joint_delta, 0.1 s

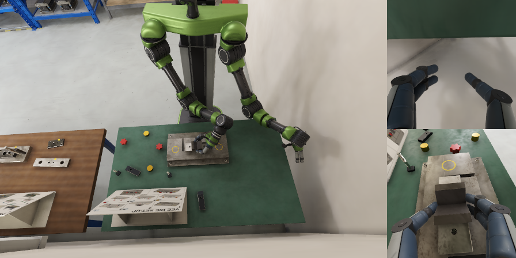R joints -48 37 81 124 98 4, 558 67 934, 9 -70 -71, -99 -15 2, 46, tips 0 -31 145, 12 32 147, -12 32 147. L joints 41 37 78 -31 -116 -47, 532 686 855, 33 34 -88, -94 6 -33, 50, tips 0 34 145, 12 -33 147, -12 -33 147. Torso joints 501. Base. Camera 1004 162 1997, -46 -11 -88, -12 99 -6

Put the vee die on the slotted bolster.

R498498498499498504485t500523493i500481495m500481495 L500499502500500499501t500500500i500500501m500500501
